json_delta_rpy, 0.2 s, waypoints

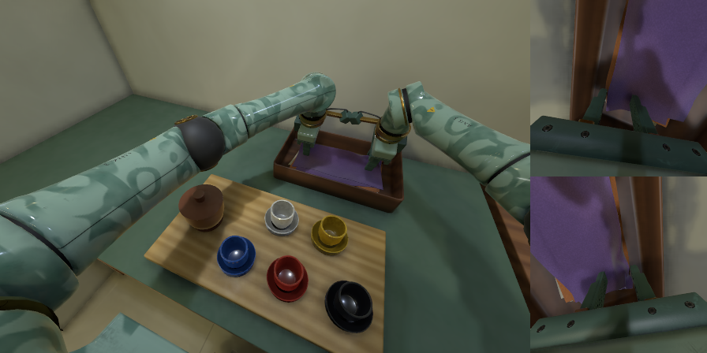R 721 -92 42, 29 0 -96, 96 1 29, 40. L 723 93 38, 29 0 -96, -96 0 -29, 39. Base. Head 22 47. Camera 197 30 446, 63 25 -73, 37 -93 0

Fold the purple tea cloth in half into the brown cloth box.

{"right": {"position": {"x": 0.2, "y": 0.1, "z": 0.2}}, "left": {"position": {"x": -0.6, "y": -0.3, "z": -0.1}}, "base": {"forward": 0.0, "left": -0.1, "turn_left": 0.0}}
